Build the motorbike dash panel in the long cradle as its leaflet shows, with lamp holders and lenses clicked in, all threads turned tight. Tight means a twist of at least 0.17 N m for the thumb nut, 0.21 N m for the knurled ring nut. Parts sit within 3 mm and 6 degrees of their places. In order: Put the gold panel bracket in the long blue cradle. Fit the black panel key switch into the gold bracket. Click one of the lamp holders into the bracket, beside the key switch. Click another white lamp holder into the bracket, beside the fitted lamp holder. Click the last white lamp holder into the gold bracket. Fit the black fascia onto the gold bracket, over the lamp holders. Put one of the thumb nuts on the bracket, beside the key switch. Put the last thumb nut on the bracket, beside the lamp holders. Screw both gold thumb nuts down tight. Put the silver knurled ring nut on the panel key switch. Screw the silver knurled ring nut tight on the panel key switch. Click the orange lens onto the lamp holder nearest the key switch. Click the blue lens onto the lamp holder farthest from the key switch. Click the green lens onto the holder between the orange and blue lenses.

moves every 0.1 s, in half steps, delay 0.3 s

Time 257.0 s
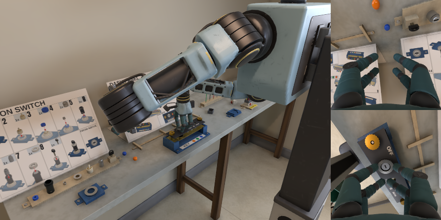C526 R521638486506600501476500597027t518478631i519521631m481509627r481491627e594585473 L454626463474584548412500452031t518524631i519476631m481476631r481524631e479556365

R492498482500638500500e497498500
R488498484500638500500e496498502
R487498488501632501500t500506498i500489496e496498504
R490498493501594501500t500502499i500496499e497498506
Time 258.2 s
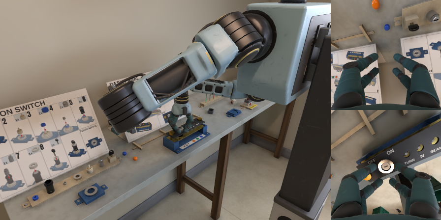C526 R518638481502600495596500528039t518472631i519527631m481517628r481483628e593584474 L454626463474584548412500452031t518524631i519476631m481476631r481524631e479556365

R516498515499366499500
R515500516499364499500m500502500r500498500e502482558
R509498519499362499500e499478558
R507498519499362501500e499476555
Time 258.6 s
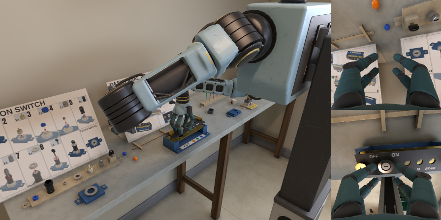C526 R520638482504600496577499564038t518473631i519528631m481525631r481475631e594584478 L454626463474584548412500452031t518524631i519476631m481476631r481524631e479556365

R503498521497362500500e496474550
R498498520497364500500e494472546
R495500520500364500500
R491498516500364500500
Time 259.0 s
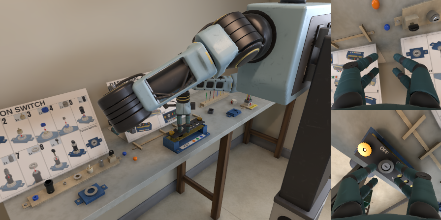C526 R521638485506600501495499600038t518473631i519527631m481527631r481473631e595581487 L454626463474584548412500452031t518524631i519476631m481476631r481524631e479556365

R488500513500364500500
R486498509499362499500
R483498507499362499500
R482498502500362500500
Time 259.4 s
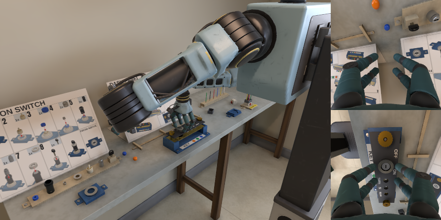C526 R520638488504600505432499573038t518473631i519527631m481527631r481473631e594576495 L454627463474584548412500452031t518524631i519476631m481476631r481524631e479556365

R483498498499364501500
R484498494499364501500e486470525
R487498491500364500500i500499500
R488498489500362500500t500503500i500494499m500494499r500505499
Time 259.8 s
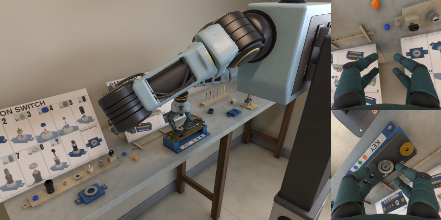C526 R516638490500600507401500490038t518473631i519527631m481527631r481473631e592572499 L454627463474584548412500452031t518524631i519476631m481476631r481524631e479556365

R491500486500370500500i500496500m500497500r500503500
R494500489500408500500i500496500m500496500r500504500
R498502493500452500500t500504501i500497501m500497501r500503501
Rt500506500i500495500m500495500r500505500
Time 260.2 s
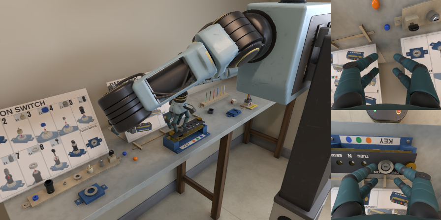C526 R514638488495600504439500421034t518474631i519525631m481525630r481475630e589567503 L454626463474584548412500452031t518524631i519476631m481476631r481524631e479556365

Rt500504499i500494499m500495499r500505499
Rt500506498i500489496m500490497r500510497
R504498501500508500500t500509497i500485495m500488496r500512496
R506498505500546500500
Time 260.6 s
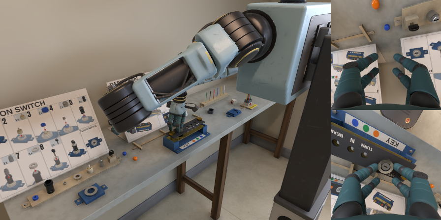C526 R513638487494600503465500406028t518478631i519522631m481521631r481479631e588565504 L454626463474584548412500452031t518524631i519476631m481476631r481524631e479556365

R512498511500588500500t500511497i500484495m500492498r500508498
R515498513499622501500r500504499
R518498513500634500500
R520500510500638500500
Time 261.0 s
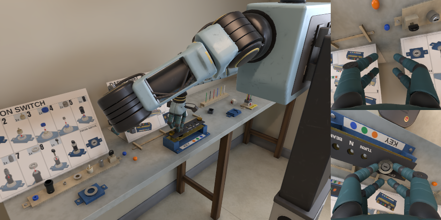C526 R513638487495600503459500409026t518479631i519521631m481511628r481489627e588566504 L454627463474584548412500452031t518524631i519476631m481476631r481524631e479556365

R523500504500638500500e510522482
R523498502501638501500e510522482
R524498497500638500500e510522480
R522498493500638500500
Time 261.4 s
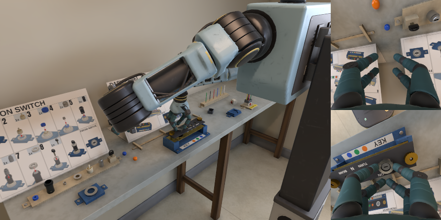C526 R516638490498600505405500470026t518479631i519521631m481507627r481492627e591570501 L454626464474584548412500452031t518524631i519476631m481476631r481524631e479556365

R521500489500638500500
R518498486500638500500
R515498484500638500500
R512498481500638500500
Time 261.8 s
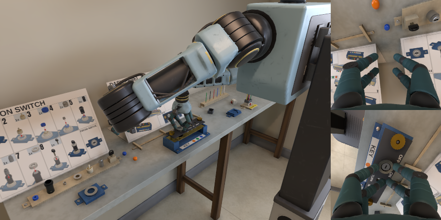C526 R519638489503600505413500549026t518479631i519521631m481507627r481492627e593574498 L454626464474584548412500452031t518524631i519476631m481476631r481524631e479556365

R507500480501638499500
R503500479501638499500e499520456
R500500479500638500500e498518455
R496498480501638501500e498516455
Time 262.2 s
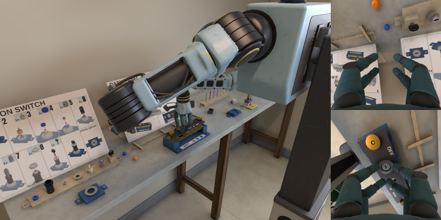C526 R521638486506600501476501597026t518479631i519521631m481507627r481492627e595579491 L454627463474584548412500452031t518524631i519476631m481476631r481524631e479556365

R492498482501638501500
R489498485500638500500
R487498488500630500500
R491500492500592500500
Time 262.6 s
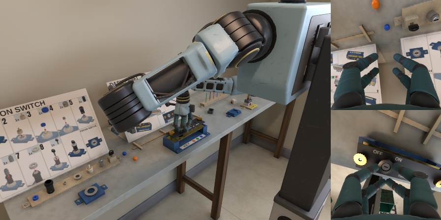C526 R521638483505600496554500584026t518479631i519521631m481507627r481492627e595582483 L454626463474584548412500452031t518524631i519476631m481476631r481524631e479556365

R496500496503550500500
hold
R503498500
hold
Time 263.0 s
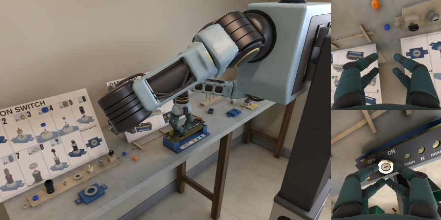C526 R518638481502600494594500534026t518479631i519521631m481507627r481492627e594584474 L454626463474584548412500452031t518524631i519476631m481476631r481524631e479556365

Rt500507498i500487496
Rt500502500i500496499m500500499
R503498500499498501500t500499500i500501500m500501500r500499500
Rt500497500i500503500m500503500r500497500
R503496500500498500500t500495500i500505500m500505501r500494501
R503496500500498500500t500493500i500507500m500514503r500486503
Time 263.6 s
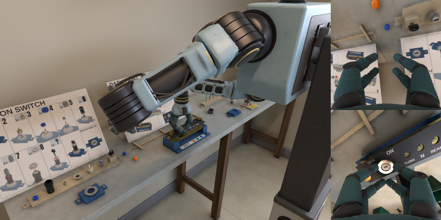C526 R518638481502600495596500527027t518479631i519522631m481507627r481492627e593584473 L454626463474584548412500452031t518524631i519476631m481476631r481524631e479556365

R504496501500490500500t500497500i500503500m500515503r500486503
R510498504500454500500m500513503r500488503
R515498508500410500500m500508502r500492502e505492542
R518498510500378500500m500505501e506488556
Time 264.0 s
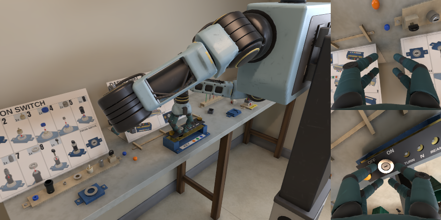C526 R518638481502600494596500528036t518474631i519526631m481513628r481487628e593584473 L454626463474584548412500452031t518524631i519476631m481476631r481524631e479556365

R516498515500366500500e505484561
R514498518500364500500
R511498518499364499500r500499500
R507498519499362499500
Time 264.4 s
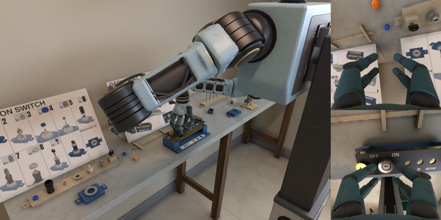C526 R520638482504600496570500572039t518473631i519528631m481526631r481474631e594584479 L454626463474584548412500452031t518524631i519476631m481476631r481524631e479556365

R504500520499362499500
R498500520500362500500
R495500520499364501500
R491498516497364500500e488470543
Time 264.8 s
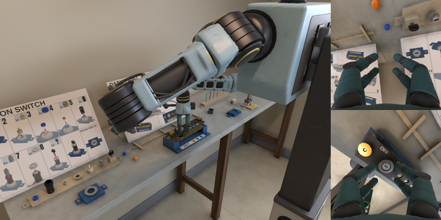C526 R521638485506600500506499600039t518473631i519527631m481527631r481474631e595580487 L454626463474584548412500452031t518524631i519476631m481476631r481524631e479556365

R488498513499364499500e488468540
R485498511500362500500e485468535
R485498508500362500500e486470528
R485498502500362500500e486472525
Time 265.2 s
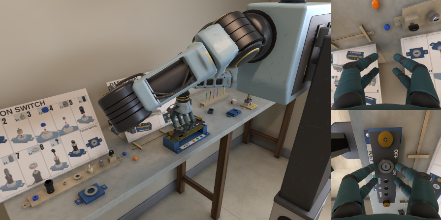C526 R520638489504600505424500566039t518473631i519527631m481527631r481473631e594576495 L454627463474584548412500452031t518524631i519476631m481476631r481524631e479556365

R483498498500364500500e486472522
R484498494500364500500
R484498491499364499500i500498500m500499500r500501500
R488498486499362499500t500504499i500493498m500494499r500506499
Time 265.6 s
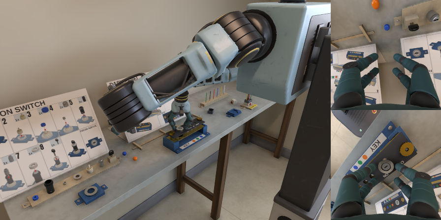C526 R517638490499600507401500490039t518473631i519527631m481527631r481473631e592571500 L454627463474584548412500452031t518524631i519476631m481476631r481524631e479556365

R489500485499370499500t500503500i500497500m500497500r500503500
R495500490499408501500t500503499i500495499m500495499r500505499
R500502494499452501500t500503500i500497500m500497500r500504500
R503502497t500504500i500498500m500498500r500502500
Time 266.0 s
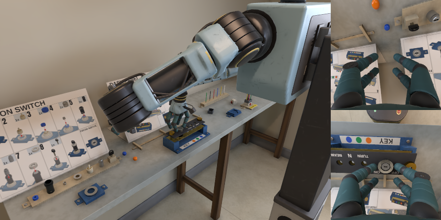C526 R514638488496600504439501421033t518475631i519524631m481524631r481476631e589567503 L454627463474584548412500452031t518524631i519476631m481476631r481524631e479556365

Ri500495499m500495499r500504499
Rt500506498i500489497m500491497r500509497
R503500500500508500500t500508497i500486495m500488496r500512496
R506500505500546500500i500487496
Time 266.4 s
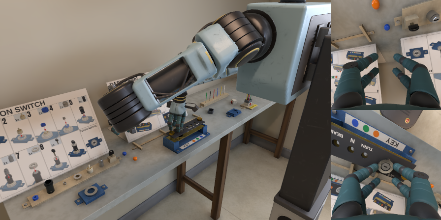C526 R513638487494600502465500406028t518478631i519522631m481521630r481479631e588565504 L454626463474584548412500452031t518524631i519476631m481476631r481524631e479556365

R511500512500588500500t500509498i500486496m500492498r500508498
R515500513500622500500m500496499r500504499
R518498513500634500500e511520488
R522500509501638501500e511520485
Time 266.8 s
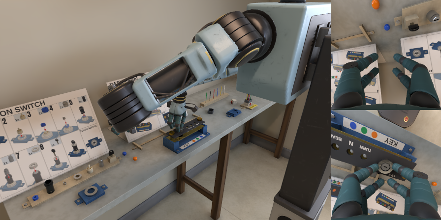C526 R513638487495600503453500412026t518478630i519520630m481510627r481490627e588566504 L454627463474584548412500452031t518524631i519476631m481476631r481524631e479556365

R522500506501638501500e512522484
R523500502500638500500e512524478
R524500497500638500500
R522500493500638500500
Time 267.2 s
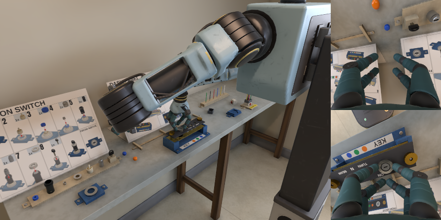C526 R516638490498600506405500470025t518479631i519520631m481508626r481492627e591569502 L454626463474584548412500452031t518524631i519476631m481476631r481524631e479556365

R521500489501638499500
R518500486500638500500
R516500482500638500500
R512500481500638500500e505524462
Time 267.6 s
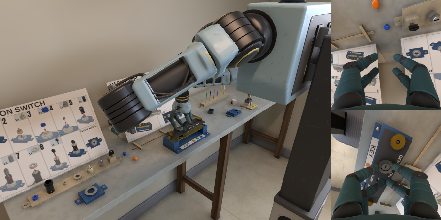C526 R519638489503600505413500549025t518479631i519520631m481508626r481492627e593574498 L454626463474584548412500452031t518524631i519476631m481476631r481524631e479556365

R507500480501638499500e501522460
R503500479501638499500e499520456
R500500479501638499500e498520452
R496500480500638500500e497518449
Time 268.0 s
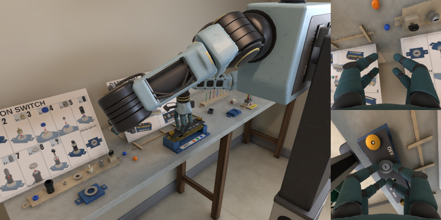C526 R521638486506600501476500597025t518479631i519521631m481508626r481492627e595579491 L454626463474584548412500452031t518524631i519476631m481476631r481524631e479556365

R492500482500638500500e496514448
R488500484501638501500e492512447
R487500488501630501500
R491500492501592501500
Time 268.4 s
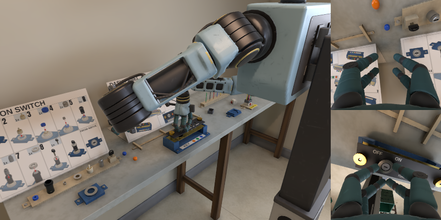C526 R521638483506600497546500589025t518479631i519521631m481508626r481492627e595582484 L454626463474584548412500452031t518524631i519476631m481476631r481524631e479556365

R496500496500550500500
hold
hold
hold
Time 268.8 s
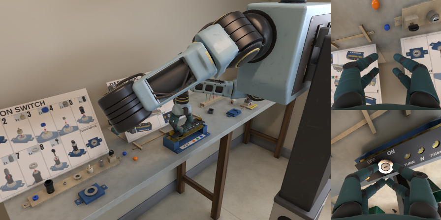C526 R518639481502600494595500531025t518479631i519521631m481508626r481492627e594584475 L454626463474584548412500452031t518524631i519476631m481476631r481524631e479556365

R503500500500498500500t501507498i500489497
Rt500502499i500496499
R503498500500498500500t500499500i500501500m500501500r500499500
R503496500t500497500i500503500m500503500r500497500
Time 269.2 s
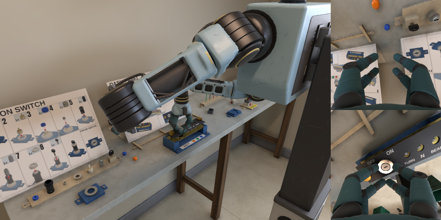C526 R518639481502600494596500527025t518479631i519521631m481508626r481492627e593584474 L454626464474584548412500452031t518524631i519476631m481476631r481524631e479556365

R503494500500498500500t500495500i500505500m500506501r500494501
R503494500500490500500t500493500i500506500m500513503r500487503
R509496502500452500500t500497500i500504500m500514503r500486503
R516498506500410500500i500502500m500512503r500488503
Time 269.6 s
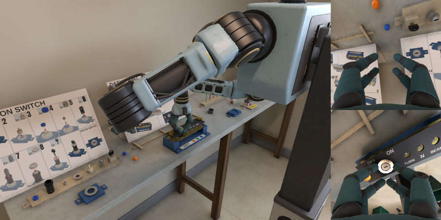C526 R518638481502600494596500528030t518477631i519523631m481509627r481491627e593584474 L454627463474584548412500452031t518524631i519476631m481476631r481524631e479556365

R519498512500378500500m500508502r500492502e507490552
R518500516499366501500r500495501e507486558
R514498518499364501500m500503501r500497501e503482559
R509498519499364501500
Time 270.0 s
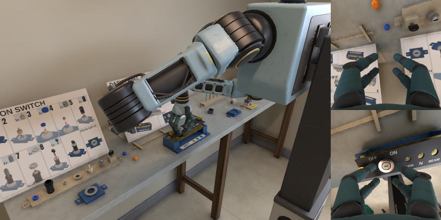C526 R519638482504600495582499557039t518472631i519527631m481523630r481477630e594584476 L454626463474584548412500452031t518524631i519476631m481476631r481524631e479556365

R507498519500364500500
R501500520500362500500
R498500520499362499500
R494500519499364499500
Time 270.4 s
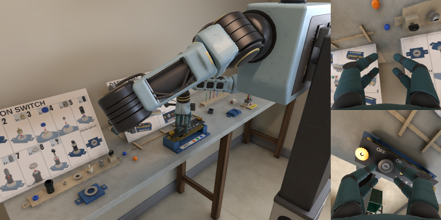C526 R521638485506600499516500599039t518473631i519527631m481526631r481473631e595581486 L454626464474584548412500452031t518524631i519476631m481476631r481524631e479556365

R491498516499364499500
R488498513500364500500e488468537
R486498509500362500500
R485498508500362500500
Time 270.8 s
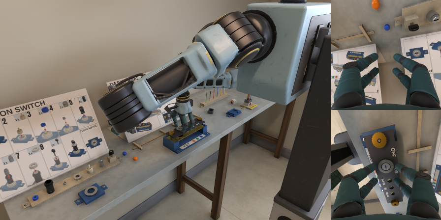C526 R521638488505600504447500585039t518473631i519527631m481526631r481473631e594577493 L454626463474584548412500452031t518524631i519476631m481476631r481524631e479556365

R485498502499362499500
R483498498497364500500
R484498494497364500500
R484498491499364501500m500499500r500501500
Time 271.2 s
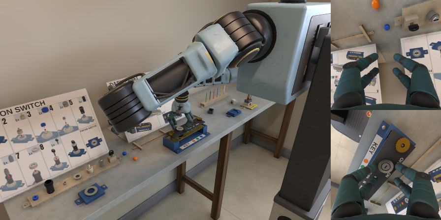C526 R517638490501600507401500510039t518473631i519527631m481526631r481473631e592572499 L454626463474584548412500452031t518524631i519476631m481476631r481524631e479556365

R487498488500362500500t500503500i500494499m500494499r500506499
R491500486500370500500t500504500i500496500m500497500r500503500
R497502489500408500500t500502500i500496499m500496499r500504499
R500504494500452500500t500503500i500497500m500496500r500504500
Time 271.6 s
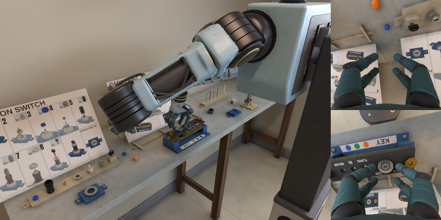C526 R514638489496600505424500435038t518473631i519527631m481526631r481474631e590568502 L454626463474584548412500452031t518524631i519476631m481476631r481524631e479556365

Rt500510500i500490500r500504500
Rm500496501r500504501
Rt500498500i500502500m500496500r500504500
R503500500499500501500m500496500r500504500
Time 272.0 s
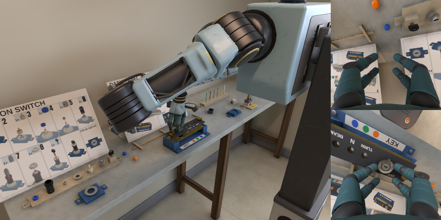C526 R513638487495600502465500406030t518477631i519523630m481521631r481479631e588566504 L454626463474584548412500452031t518524631i519476631m481476631r481524631e479556365

Rt500503499i500496499m500499500r500501500
R503500500t500509498i500489497m500494498r500506498
Rt500512497i500484496m500490496r500511496
R504500498500508500500t500512496i500482494m500487495r500513495e496496502
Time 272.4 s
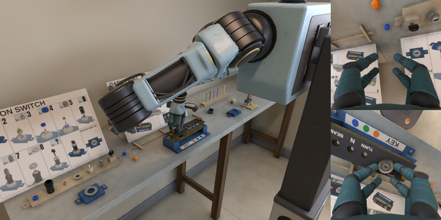C526 R513638487495600502466500406030t518477631i519523631m481517631r481483631e588566504 L454627463474584548412500452031t518524631i519476631m481476631r481524631e479556365

R507500504500546500500i500482494m500491496r500509496
R510500509500588500500
R515500513500622500500r500502499
R518500513500634500500
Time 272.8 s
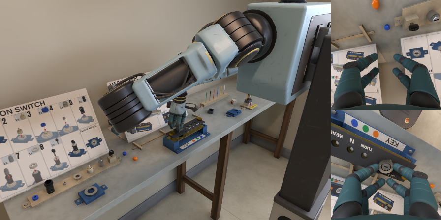C526 R513639487494600502463500407025t518480631i519521631m481507627r481493627e588566504 L454626463474584548412500452031t518524631i519476631m481476631r481524631e479556365

R520500510501638501500
R522500506503638500500
R523500502501638499500e509522478
R524500497500638500500e507522477
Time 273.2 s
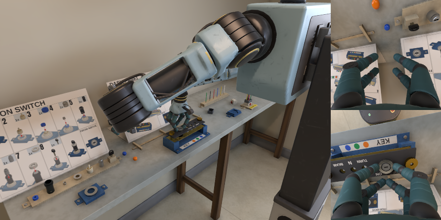C526 R515639489497600505413500451025t518480631i519521631m481507627r481493627e590568503 L454626464474584548412500452031t518524631i519476631m481476631r481524631e479556365

R522500493500640500500e509522475
R521500489500640500500
R518500486501638499500
R515500484501638499500
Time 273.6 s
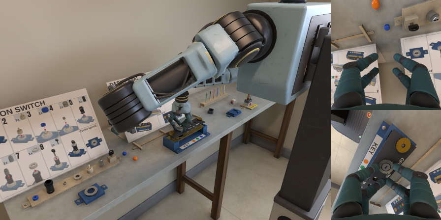C526 R518639489502600505405500530025t518480631i519521631m481507627r481493627e592572499 L454626463474584548412500452031t518524631i519476631m481476631r481524631e479556365

R512500481501638499500
R507500480500638500500
R505500480500638500500
R499500480500638500500e498520455
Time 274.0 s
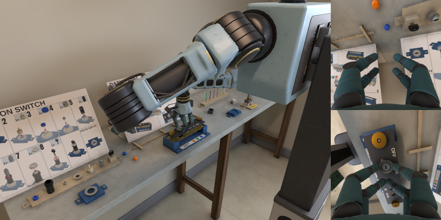C526 R521639488505600503448500585025t518480631i519521631m481507627r481493627e594577494 L454626463474584548412500452031t518524631i519476631m481476631r481524631e479556365

R496500480500638500500e495516455
R492500482500638500500
R489500485500638500500
R488500489500632500500
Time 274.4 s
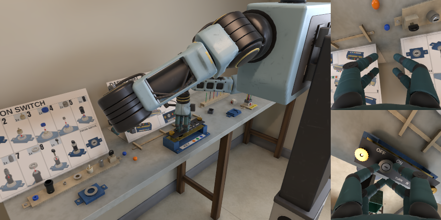C526 R521639484506600498526500596025t518480631i519521631m481507627r481493627e595582485 L454627463474584548412500452031t518524631i519476631m481476631r481524631e479556365

R491500492500594500500
hold
R501500499
hold
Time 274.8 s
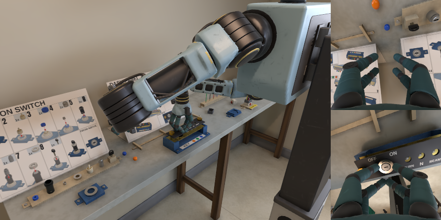C526 R519639481503600495592500539025t518480631i519521631m481507627r481493627e594584477 L454626463474584548412500452031t518524631i519476631m481476631r481524631e479556365

hold
Rt501508498i500487496m500498499
Rt500503499i500495499m500499500r500501500
R503498500t500499500i500501500m500501500r500499500
R503496500t500497500i500503500m500503500r500497500
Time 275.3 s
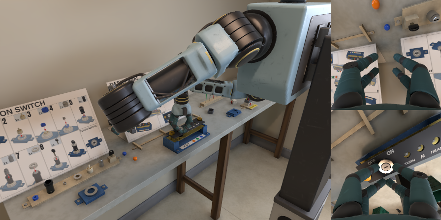C526 R518639481502600495596500528025t518480631i519521631m481507627r481493627e593584474 L454626464474584548412500452031t518524631i519476631m481476631r481524631e479556365

R503494500499498501500t500495500i500505500m500505500r500495500
R504494501499490501500t500493500i500507500m500514503r500486503
R510496504500452500500t500496500i500504500m500515503r500485503
R515498508500410500500i500501500m500513503r500487503e502492542
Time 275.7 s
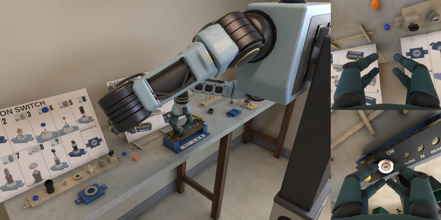C526 R518638481502600494596500528030t518477631i519524631m481508627r481491627e593584474 L454627463474584548412500452031t518524631i519476631m481476631r481524631e479556365

R516498512500378500500m500509502r500492502e504488555
R516498515500366500500r500495501e503484559
R514498518500364500500e501480555
R512498519500364500500e498478552
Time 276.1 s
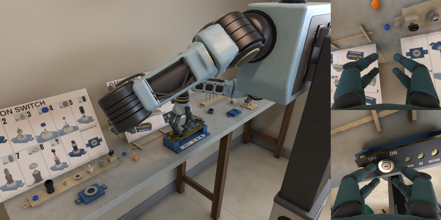C526 R519638482503600495582500557040t518472631i519528631m481523630r481477630e594584477 L454626463474584548412500452031t518524631i519476631m481476631r481524631e479556365

R507498519499364499500e496476550
R504500520499362499500e495476547
R498500520499362499500e492474544
R494500519499364501500e492472541
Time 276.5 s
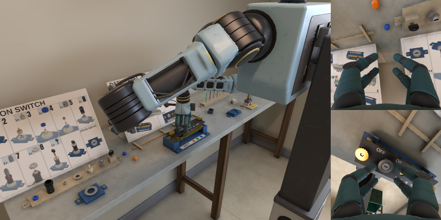C526 R521638485506600500516499599039t518472631i519527631m481526631r481474631e595581486 L454626463474584548412500452031t518524631i519476631m481476631r481524631e479556365

R490498518499364501500
R488498513500364500500
R486498509500362500500
R483498507500362500500
